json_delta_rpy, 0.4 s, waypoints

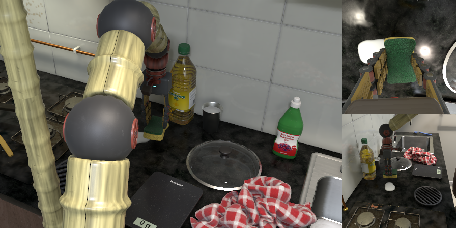R 294 658 83, 0 -1 -100, 86 -51 0, 47. Camera 52 -379 856, 22 79 -57, 97 -26 2

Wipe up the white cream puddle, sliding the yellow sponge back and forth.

{"arm": {"position": {"x": -24.4, "y": 26.8, "z": -44.1}, "rotation": {"roll": 0.5, "pitch": 0.3, "yaw": 2.6}, "grip": 0.34}}
